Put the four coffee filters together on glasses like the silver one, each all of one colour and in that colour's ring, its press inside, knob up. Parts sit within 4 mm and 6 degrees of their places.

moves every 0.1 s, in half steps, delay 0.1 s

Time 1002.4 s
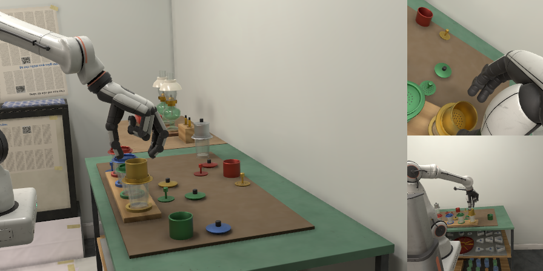C512 R453574560500600501598500519070t521521677i534611678m509612678r486560581l468558574e325488580

R548516439498518499500r501496506l502498508
R554530431498520499500r501498505
R557542427498522499500r500499504l500501504
R557550427498522499500l500500503
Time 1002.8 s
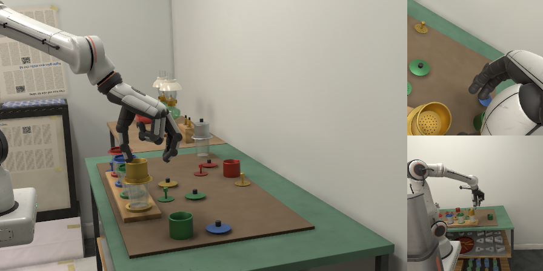C512 R464578546499600501600501505074t521519676i534614678m509614678r487556590l470556582e339487575

R553554429497520498500r500501502
R550558433497518498500r500501502
R546560439497518498500r500501502
R540562447497516498500
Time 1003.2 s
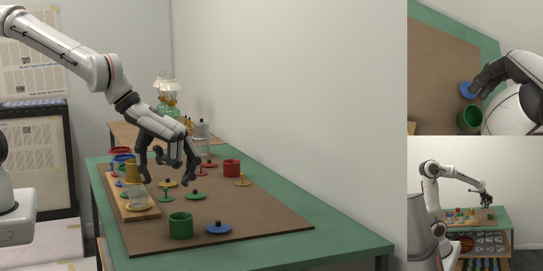C512 R476589531498600501600502490074t521519676i534614678m509614678r486557593l470556585e355488567

R525554464495512497500
R513542482
R503524492
hold
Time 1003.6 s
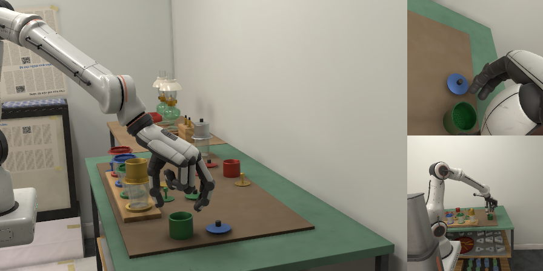C512 R482599524499600500599501483074t521519676i534614678m509614678r486557594l470556585e362490564

hold
hold
R498524503500502500500t500503500i500497500m500497500
R498544503t500505500i500495500m500495500
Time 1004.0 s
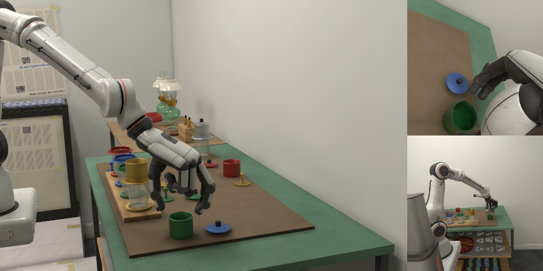C512 R482600523500600499599500483074t521519676i534614678m509614678r486557594l470556585e363490564

R496542502t500505500i500495500m500495500
R497524500t500504500i500495500m500495500
R497514500t500504500i500495500m500495500
Rt500504500i500495500m500495500
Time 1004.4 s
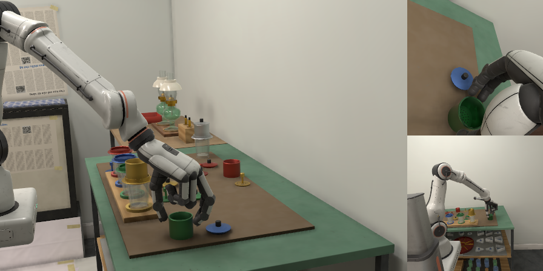C512 R482608524499600500598501482062t521524677i534607678m509607678r486557594l470556585e366491562

Rt500504500i500495500m500495500
Rt500504500i500495500m500495500
Rt500504500i500495500m500495500
Rt500499500i500499500m500500499
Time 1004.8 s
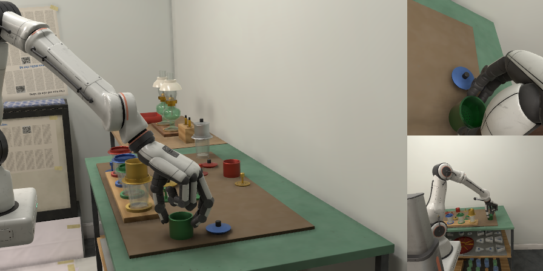C512 R482608524499600500598501483052t522528677i534601678m509601678r486557594l470556585e366491562

Rt500504499m500498499r500500499l501500499
Rt500508499i499498500m500497499r500501496l501500497
Rt501511498i499496499m500495499r500500496l501500496
Rr500500496l501500496
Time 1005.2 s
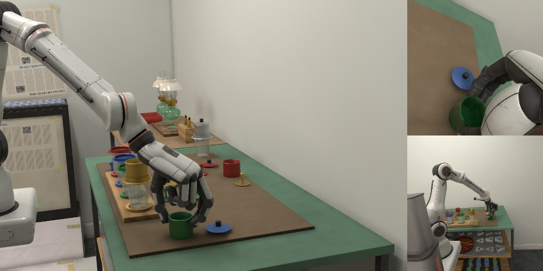C512 R482608524499600500598501483051t522529676i534601678m509601678r486557590l470556582e366491562

R496498499t500510499i500494499m500494499r500500496l501501496
R494480501r500500496
R496458502r500501496l500501497
R495430507498498499500r499501496l500501497
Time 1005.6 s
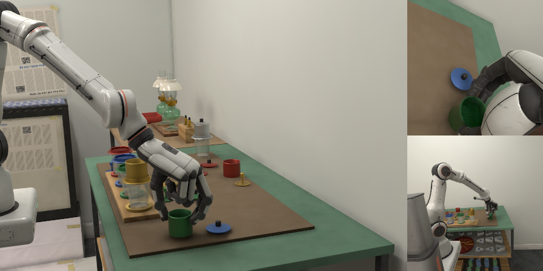C512 R482603524499600499598500482051t521529677i534600678m509601678r486557586l470557578e363491563

R489412512500494500500
R481402523500490500500t501511498i499496499r499501496l500501497
R476402534500484500500
R471410548502478501500r500502497l500501497
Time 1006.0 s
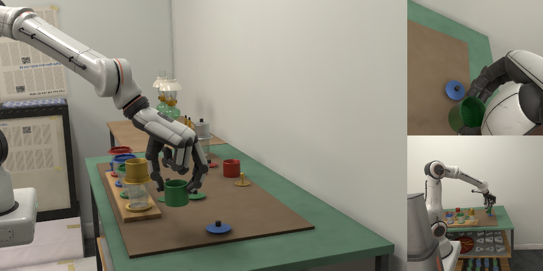C512 R479583529500600499599500490050t521529677i534600678m509601678r486558581l469558574e353488569

R464418558502474501500
R456432569502468501500
R449444579502464501500r499502499
R448462583502464501500
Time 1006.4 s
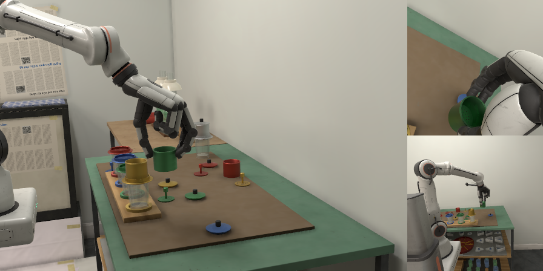C512 R470567543501600498599500512050t522529677i534600678m509601678r486560580l469559572e341487574

R448472583503464502500
R448486583503462502500
R447494585503462502500
R447504585503462502500
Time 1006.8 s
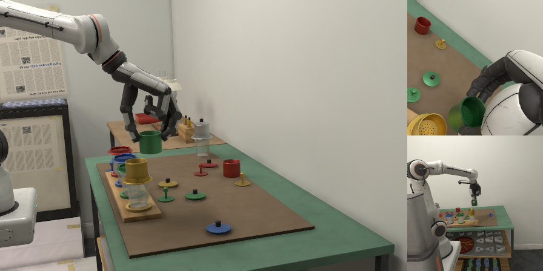C512 R460563561501600498592500539050t522529677i534600678m509601678r485561579l469559572e331487578

R448510583503462502500
R447522585503462502500
R448532583502464501500
R452544578503466502500
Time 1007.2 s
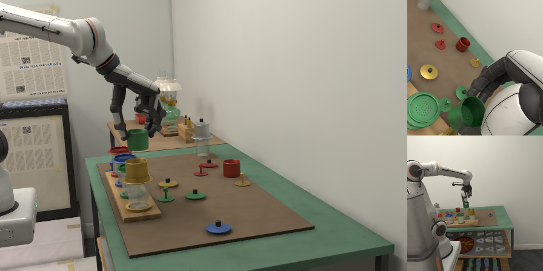C512 R449567579501600498578501563050t522529677i534600678m509601678r485561579l469559572e323488578

R457552568503470502500
R469554547503480502500
R483544524502490501500
R492528511
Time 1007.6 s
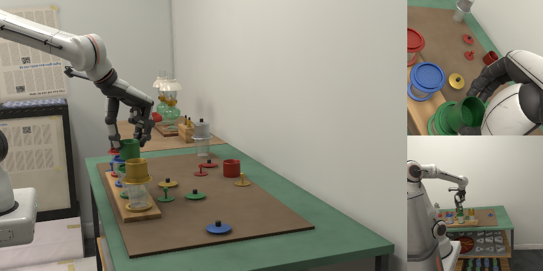C512 R443577589500600498568501574050t522529677i534600678m509601678r485561579l469559572e322488577

hold
hold
hold
R496508502500498497500
R496514502498498496500
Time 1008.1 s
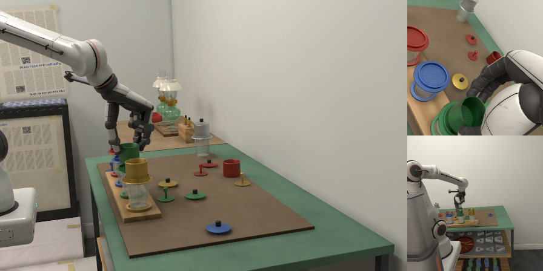C512 R443579590500600499567501574050t522529677i534600678m509601678r485561579l469559572e323488577

R496518502
R497518500500500497500
R497516500
R497510500
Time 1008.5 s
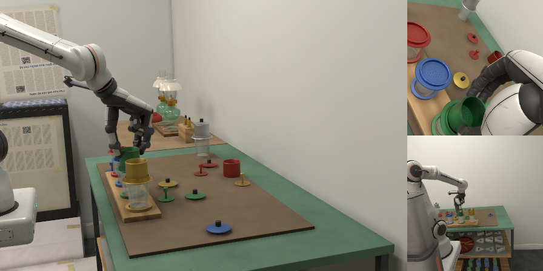C512 R443582590502600498566500575050t522529677i534600678m509601678r485561579l469559572e323488577

hold
R497502500
hold
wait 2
R497502500500502500500t500505499i500498499m500497499
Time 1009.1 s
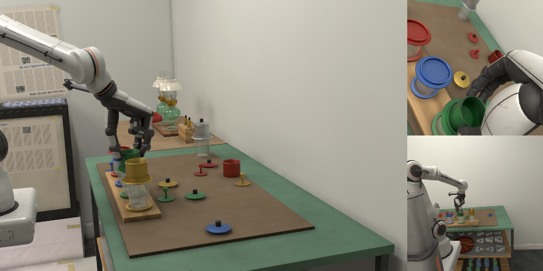C512 R443583590502600498566500575050t522529677i534600678m509601678r485561579l469559572e323488577

R497502500500504500500t500501500i500499500m500499500l500500501
R497500500500504500500t500499500i500501500m500501500l500500501
R497496500t500499500i500502500m500502500l501500500
R497480500t500498500i500503500m500503500l501500500
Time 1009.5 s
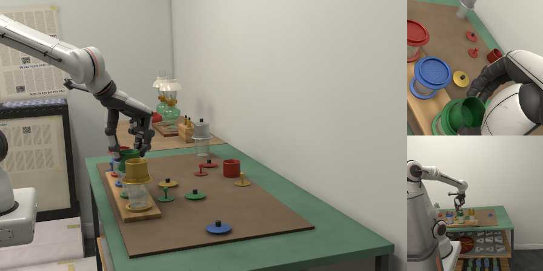C512 R443583590502600498568500573054t521527677i534602678m509603678r485561579l468559573e323488577

R497460500t500497500i500503500m500503500
R503450507500502500500t500492500i500509500m500509500r501497504l501498503
R514454515t500492500i500510500m500510499r501496505l500499505
R538470532500504500500t500495500r500498509l500499504
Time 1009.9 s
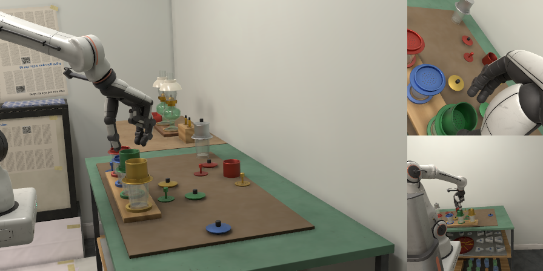C512 R444573591502600498569500573070t521520677i534611678m509611678r486558583l469558575e321489577

R561484548500506500500r500499505l501498507
R576502559500508500500
R580514564503508500500r500500503l501499505
R581522565501508498500r500501504
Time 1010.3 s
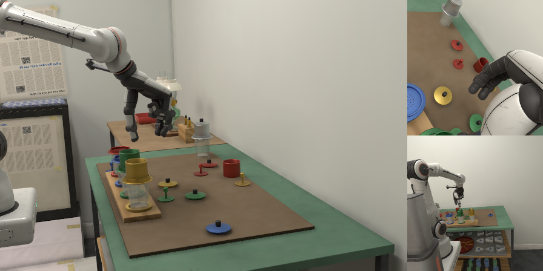C512 R458572601500600498572501569074t521519677i534614678m509614678r486557588l469556582e331487575

R581528562501508498500r500500503l501500502
R581532565502510497500r500500503
R581534565502510497500
R580536564502508497500
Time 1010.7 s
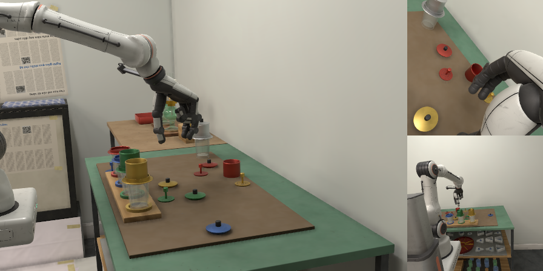C512 R479578616499600498577502564074t521519677i534614678m509614678r486557593l470556584e356488577

R579538561503508495500
R578540560502508494500
R579542561501508496500
R579544561502510497500
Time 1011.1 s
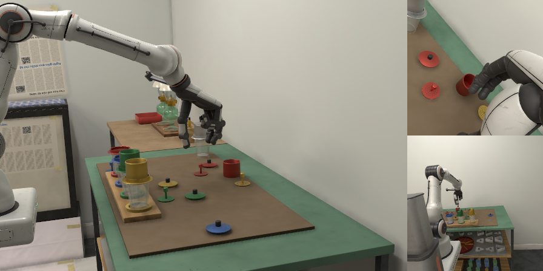C512 R497586630499600498580502559074t521519677i534614678m509614678r486557593l470556584e374494583

R578546560502510497500
R573544557501508496500
R568544553501506496500
R551540541502506497500
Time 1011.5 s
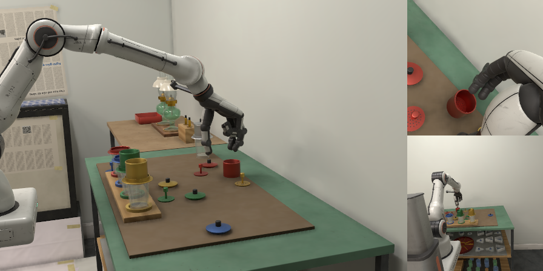C512 R512595640498600498584502555074t521519677i534614678m509614678r486557593l470556584e388502589

R532532528
R514516512
hold
hold
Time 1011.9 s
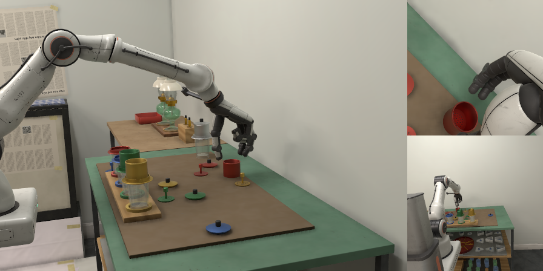C512 R519600645499600499585501553074t521519677i534614678m509614678r486557593l470556584e396509593

R497502500
R497506500t500503500i500497500m500498500
R497524500500502497500t500505500i500495500m500495500
R496544499t500505500
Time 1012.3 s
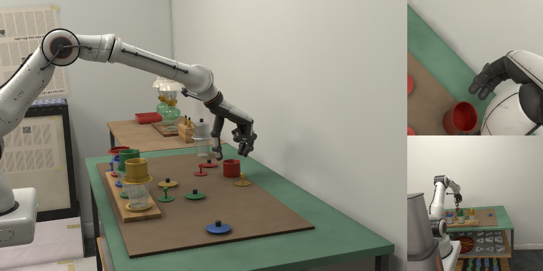C512 R519601645500600499585500552070t521521677i534611678m509612678r486557593l470556584e396509593

R496542499t500504500i500495500m500496500
R497526500t500504500i500495500m500496500
R497512500t500504500i500495500m500496500
Rt500504500i500495500m500496500
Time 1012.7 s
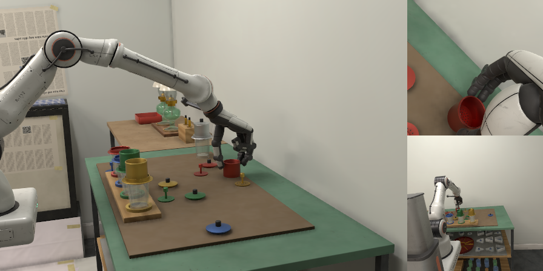C512 R519608645501600499585500552058t522526677i534605678m509607678r486557593l470556584e397510593

R497502500t500504500i500495500m500496500
Rt500504500i500495500m500496500
Rt500499500i500501500m500496500
Rm500496501
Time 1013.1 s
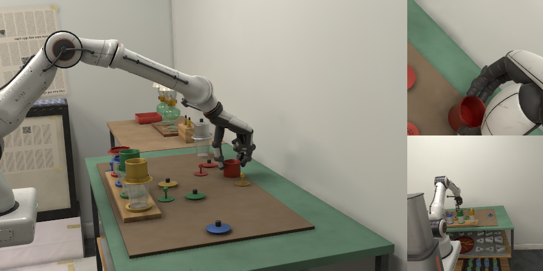C512 R519608645501600499585500552054t521527677i534602678m509602678r486557593l470556584e397510593

Rt500503499i499498499m500501500
Rt500509499i499495499m500499499r500500498l500500498
Rt501512498i499493499m500497498r500500496l500500496
Rm500496499r500500496l501501496
R496498502m500496499r500500496l501501496
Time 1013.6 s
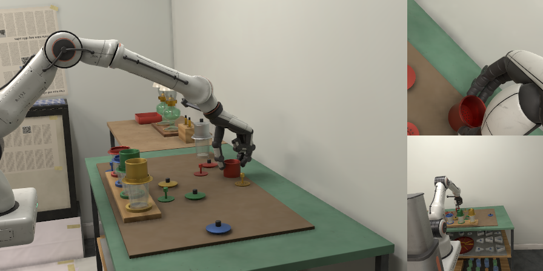C512 R519608645501600499585500552052t521529676i534601678m509602677r486557590l470556581e397510593

R492482501r500500496l501501497
R483466500501498498500r500501496l500501497
R458452500501496498500r500501496l500501497
R431448500500494500500
